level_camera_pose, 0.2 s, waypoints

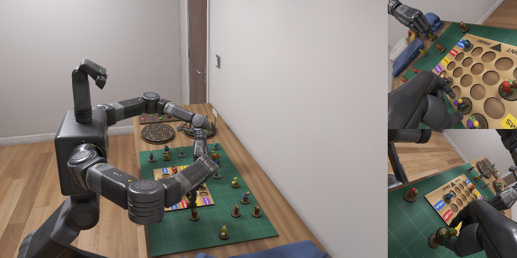R -20 763 1036, 5 100 2, -48 1 88, 5, tips 15 32 125, 16 60 126, 7 44 69, -10 41 61, -22 40 56. L 6 808 1344, 0 100 -1, 4 1 100, 17, tips 15 -24 124, 15 -69 125, 7 -44 71, -9 -41 63, -22 -40 57. Base. Camera 875, 0 41 91, 100 1 0
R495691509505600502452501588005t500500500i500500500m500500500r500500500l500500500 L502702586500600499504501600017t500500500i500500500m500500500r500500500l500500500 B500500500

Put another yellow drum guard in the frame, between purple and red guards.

R495691539514599504469500595000t501505499i501496498 L512694606500600499495501600022t500504500i500495500m499500504r499500502l500500501
